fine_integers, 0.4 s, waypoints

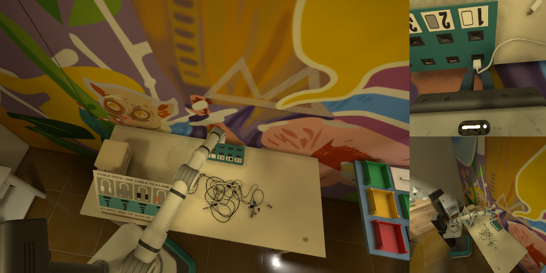R 835 173 812, 23 14 -96, -50 87 1, 14. Base. Camera 173 -166 2194, 41 26 -87, 62 -78 6
83547,17262,81214,-7390,27807,1149,1425,0,0,0

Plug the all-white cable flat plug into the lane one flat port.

83358,17560,80979,-7393,27845,1194,28,4,0,-2
